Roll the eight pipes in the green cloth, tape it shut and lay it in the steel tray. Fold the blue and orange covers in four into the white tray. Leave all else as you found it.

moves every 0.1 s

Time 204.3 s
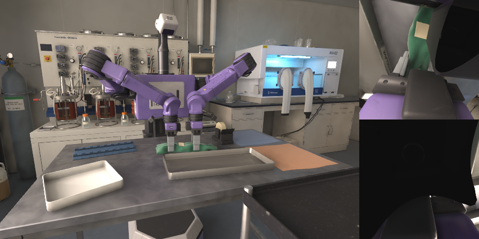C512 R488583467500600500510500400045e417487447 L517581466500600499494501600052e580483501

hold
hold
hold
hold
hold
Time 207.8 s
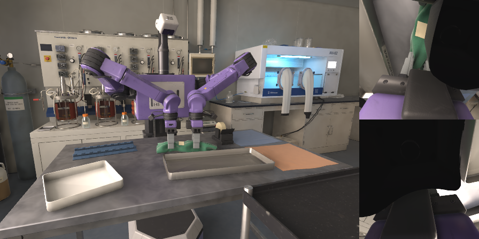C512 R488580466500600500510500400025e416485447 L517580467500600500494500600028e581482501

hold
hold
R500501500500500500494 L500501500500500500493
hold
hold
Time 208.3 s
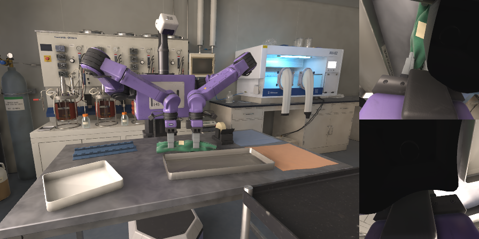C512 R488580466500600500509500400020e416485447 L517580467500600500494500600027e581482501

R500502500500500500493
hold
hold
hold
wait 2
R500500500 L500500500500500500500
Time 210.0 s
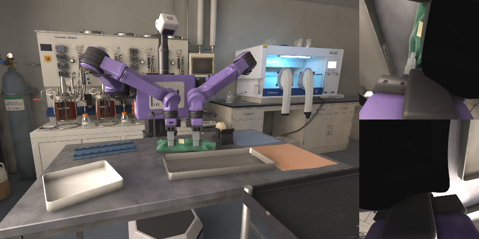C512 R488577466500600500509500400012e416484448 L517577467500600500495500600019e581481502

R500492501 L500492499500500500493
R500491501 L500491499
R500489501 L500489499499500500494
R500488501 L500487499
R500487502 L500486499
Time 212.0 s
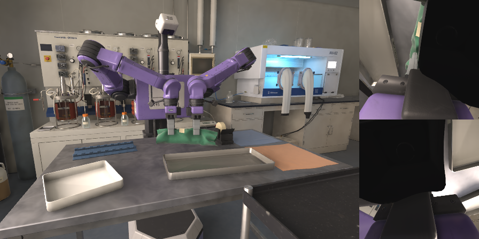C512 R488563465500600499508499400012e411477452 L517564467500600500495500600013e582476508

R506487493500498500500 L506487491499498500500
R507487491500497500500 L508485489
R509487489 L509486488500498500500
R510490486501497500500 L510488486500498500500
R512492484501497500500e505506496 L511491483500497500500
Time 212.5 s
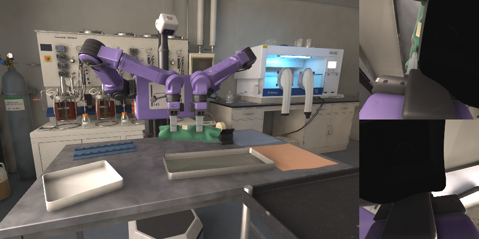C512 R491559461500600499510499400012e412476452 L520559463500600501493499600013e583475510

R513496481501496500500e507509494 L513494480499497500500
R515498479500496499500e509510494 L515497478499497500500
R516499478500496499500e510509494 L516498478499497500500
R516499477500496499500 L516498478499497500500
R516499477500496500500 L516498477499497500500
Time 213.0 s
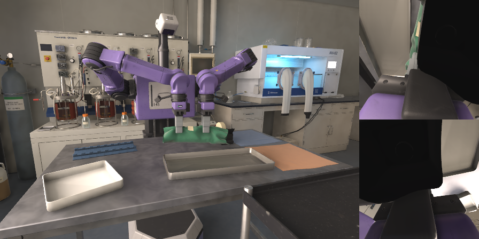C512 R498558450501600500514500401012e416480450 L527558453499600500489500599013e584477509

R516499477500496500500 L515498477499497500500
R516499477500496500500 L516498477499497500500
R516500477500496499500 L516498477499497500500e500507494
R516500477500496499500 L516498477499497499500e500508493
R516500477500496499500 L515498477500496499500e499508492
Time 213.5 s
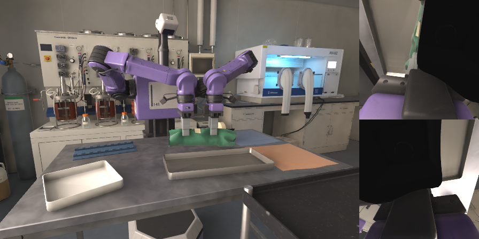C512 R505558440501600500518500402012e422483449 L534558444500600500485500599013e584479507

R516499477500496500500 L515498476e497505493
R516499477500496500500 L515498477499497500500
R516500478500496500500 L515499477499497500500
R516502479500496499500 L515500478499497500500
R515504480500496499500e515514497 L514502479499497500500
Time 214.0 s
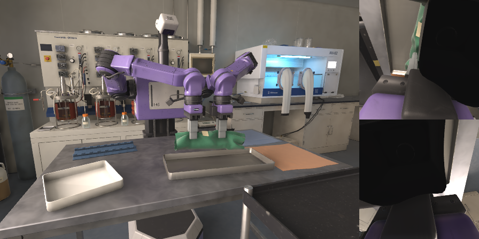C512 R511558430500600500521500402012e430487448 L540559435500600501482499598013e583482504

R513506481500496499500e514515497 L512505481499497500500
R511508483e514515497 L510507483
R510510486500497500500 L509509485499498500500
R508512490500497500500 L507510488499498500500
R506513494 L505511491
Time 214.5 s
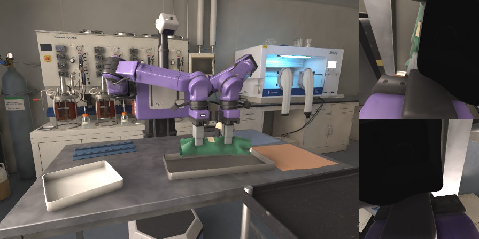C512 R516562423500600500524500403012e436493447 L544563429500600501479499598013e581485500

R503514498 L502512495
R501514500 L500513497
R500515501 L499514498
R500515502 L500514499
R501513502 L500511499
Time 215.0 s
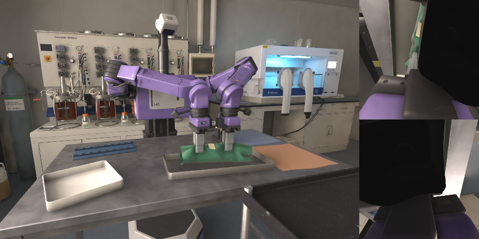C512 R516569422500600500524500403012e437496446 L544569428500600501479499598013e581487498

R501510502 L500508499e503507499
hold
L499501499
hold
hold
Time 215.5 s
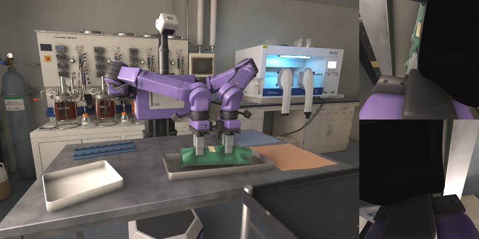C512 R516571422500600500524500403012e438497446 L545571428500600501479499598013e582489498

hold
R500500502
R500502502 L500500499
R500503502 L499502499
R500504502 L499503499
R500505502 L499504499
R500505502 L500504499
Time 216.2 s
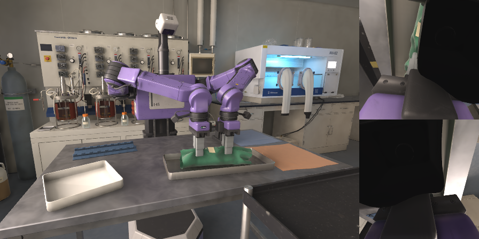C512 R516572422501600500524500403012e438497446 L544572428500600500479500598013e582490498

R500505502500498500500 L500504499
R500504502e499504499 L500504498
R500504502e499506498 L499503498
R500505502 L499504498
R500505502 L499503498
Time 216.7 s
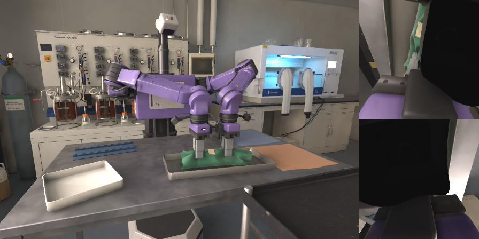C512 R516574422500600499524499403012e437499445 L544574428500600501479499598013e581491497

R500505502 L499504499
R500505502 L500503499
R500505503 L499504499
R500505502 L499504498
R500505502 L499504498
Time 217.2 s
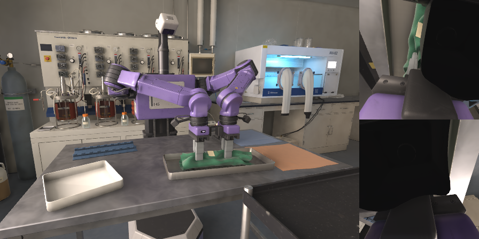C512 R516576422500600499524499403013e437500445 L544576428500600501479499598013e581491496

L500504498
hold
hold
R500500500500500500500 L500500500500500500500
R501500501500499500500
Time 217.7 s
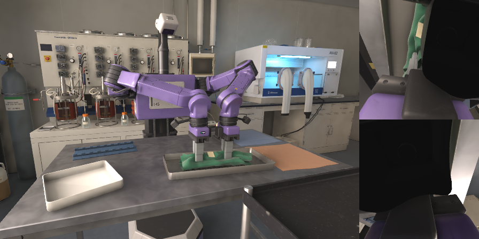C512 R516577422501600499524499403013e437500445 L544577428500600500479500598013e581492496

hold
hold
R500500502
hold
R500500500500500500500
hold
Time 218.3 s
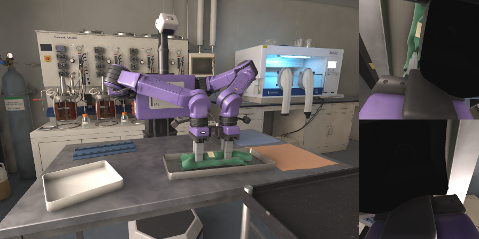C512 R516577422501600499523499403012e438500445 L544577428500600501479499598013e581492496

hold
hold
hold
R500500500500500500500
hold
hold
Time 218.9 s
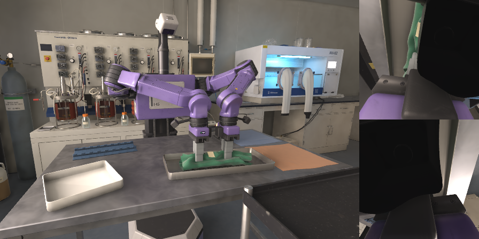C512 R516577422501600499522499403012e438500445 L544577428500600501479499598013e581492496

hold
R500500501500499500510 L500500499500499500510
R500500503501497500503 L500500499499499501500
R500499503501496500496 L500500500499499501495
R500499502501497500504 L500499500
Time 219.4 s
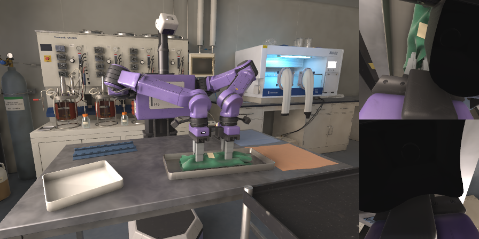C512 R516577422501600499525499403016e438500445 L544577427499600500478500598019e581492496

L500498500500500500500
L500499500
R500500500500500500505 L500499500500500500506
R500499500
L500499500500500500500
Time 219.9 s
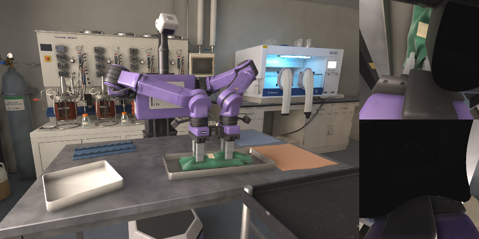C512 R516577422501600500526500403024e438500445 L544577427499600500478500598024e581492497

hold
hold
hold
hold
hold
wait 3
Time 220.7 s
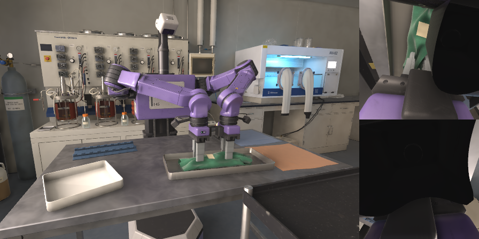C512 R516577422501600500526500403024e438500445 L544577427499600500478500598024e581492497

hold
hold
hold
hold
hold
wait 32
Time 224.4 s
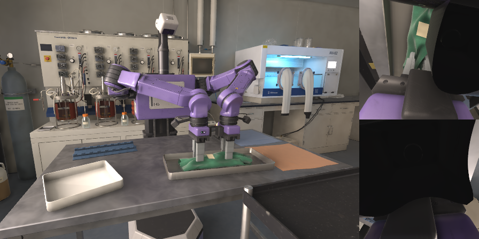C512 R516577422501600500526500403024e438500445 L544577427499600500478500598024e581492497

hold
hold
R500500501500500500504 L500500501500500500505
L500499501
R500499500
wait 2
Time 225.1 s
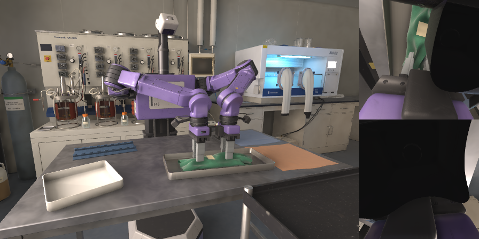C512 R516577422501600500526500403028e438500445 L544576427499600500478500598029e581491497

hold
hold
hold
hold
hold
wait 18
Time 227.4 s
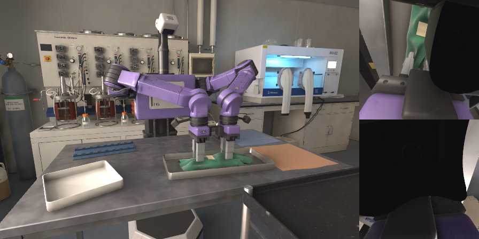C512 R516576422501600500526500403028e438500445 L544576427499600500478500598029e581491497

hold
hold
hold
hold
hold
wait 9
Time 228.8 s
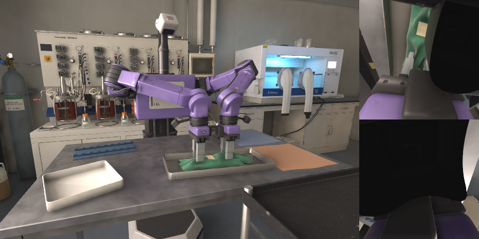C512 R516576422501600500526500403028e438500445 L544576427499600500478500598029e581491497

hold
hold
hold
hold
hold
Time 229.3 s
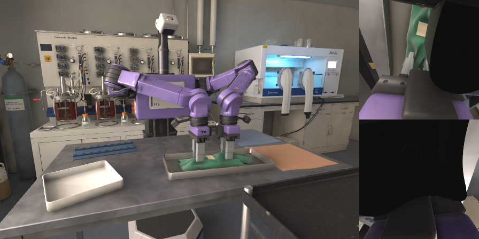C512 R516576422501600500526500403028e438500445 L544576427499600500478500598029e581491497

hold
hold
hold
R500500501500500500507 L500499500500500500506
R500499501
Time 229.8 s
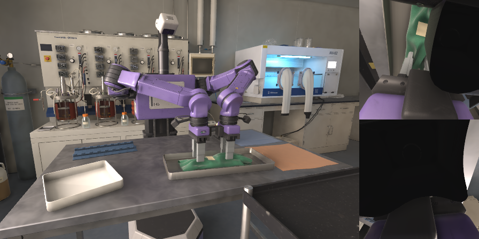C512 R516576422501600500526500403035e438500445 L544576427499600500478500598035e581491497

R500499500500500500508 L500498500500500500511
R500498500
R500498500500500500510 L500498500500500500510
R500497500 L499498500
R499497500500500500510 L500497500500500500510
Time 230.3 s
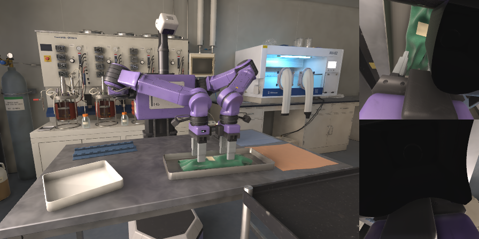C512 R516576422501600500526500403063e438500445 L544576427499600500478500598063e581491497

R499496500 L500497500
R499495500500500500505 L500495500500500500505
R499492500 L500492500
R499489500 L501488500
R498483500 L502483501
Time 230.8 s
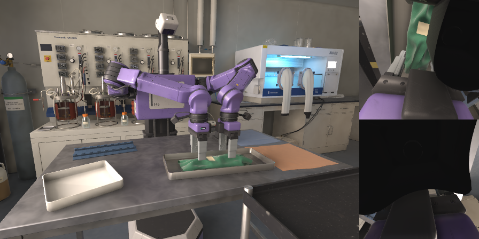C512 R515573422501600500526500403068e437498446 L544572427499600500478500598069e581490497

R497479499 L503480502
R497475499 L503476502
R496475499500500500503e494490501 L504474502
R496474499e494491501 L504474501
R496476499 L503475501
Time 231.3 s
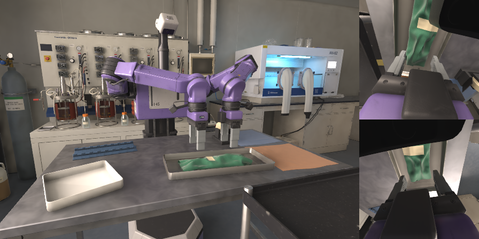C512 R514562422501600500526499403071e435493446 L546562428499600500478500598069e582485500

R497479499 L502480501
R498484499 L502485501
hold
L501497500
hold
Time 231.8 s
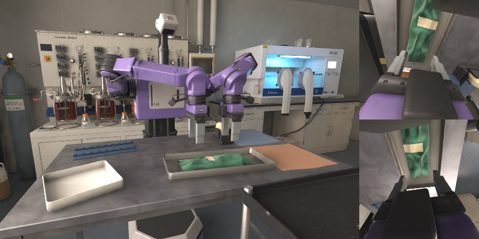C512 R513557422501600500526499403071e434490447 L546557428499600500478500598069e582483502

hold
L500500500
R500498500 L500498500
R500493500e500493500 L500492500e502496500
R500484500e499484500 L500483500e502487500
R500475501e499475500 L500475500e502478500
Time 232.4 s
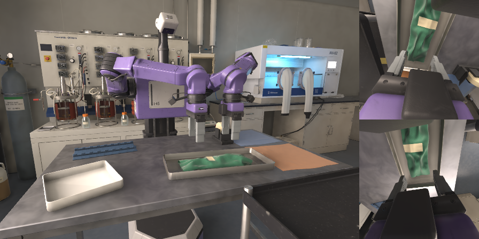C512 R513555421501600500526500403071e434488447 L547555428499600500478500598069e582481502

R500469501e499471500 L500469501e500472500
R500468501e500470500 L500469501e499471501
R500472500e500473500 L500472500e500472500
R500481500e500479499 L500481500e500478499
hold
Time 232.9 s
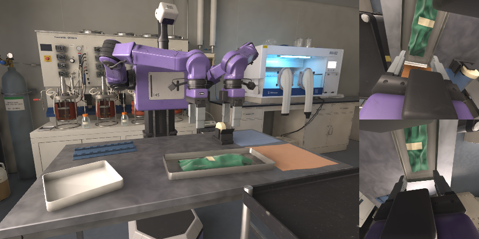C512 R513543422501600500526499403071e434477447 L547543428499600500478500598069e582469502

hold
hold
hold
hold
hold
B500500496
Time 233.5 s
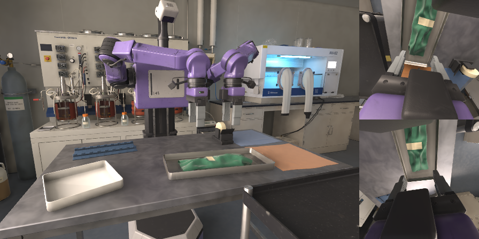C512 R513542422501600500526500403071e434476447 L547542428499600500478500598069e582468502

B499500488
B499500476
R498500500 L498500500 B498500465
L497499499 B498500454
R497500499 B497500445
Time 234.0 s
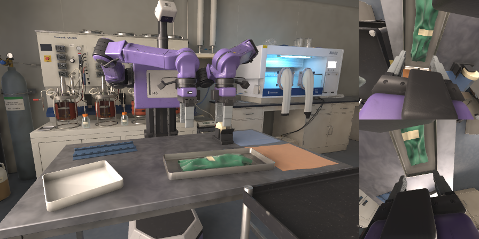C512 R502542419500600500517500401071e425476451 L536542423499600500487500599069e578468493

B497500437
L499500500 B497500430
B497500424
B496500419
B496500416
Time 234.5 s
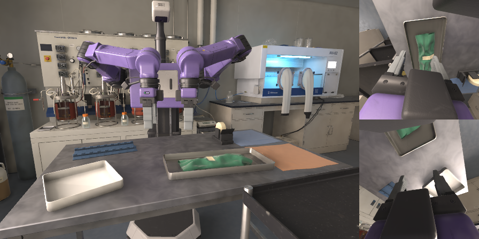C512 R469542417500600500492500400071e402476467 L502542412499600500512500599069e560468470

R499499501 L499499501 B496500413
L499499501 B496500413
B496500414
B496500416
B496500420
